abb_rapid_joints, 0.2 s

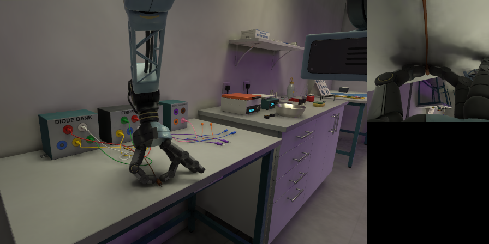R joints -65 81 -51 106 -95 -75 -94, 497 297 6, -39 16 -91, -51 -86 6, 7, tips 0 -18 157, 30 125 157, 0 13 160, -30 125 157. Torso joints 709. Camera 68 702 330, 62 -74 -24, -76 -65 2
MoveAbsJ [-65.2,80.9,-51.3,106.2,-95.2,-74.7,-93.5], vmax, fine, tool0;
g_MoveTo 7.3;
Set_thumb [0.0,-17.9,157.3];
Set_index [30.3,124.7,157.1];
Set_middle [0.0,12.7,160.3];
Set_ring [-30.3,124.6,156.7];
Set_torso [709.2];

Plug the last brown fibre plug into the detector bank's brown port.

MoveAbsJ [-65.2,80.9,-51.3,106.1,-95.3,-74.7,-93.4], vmax, fine, tool0;
g_MoveTo 6.3;
Set_thumb [0.0,-17.1,157.4];
Set_index [30.3,124.6,157.2];
Set_middle [0.0,10.2,158.8];
Set_ring [-30.3,123.6,157.7];
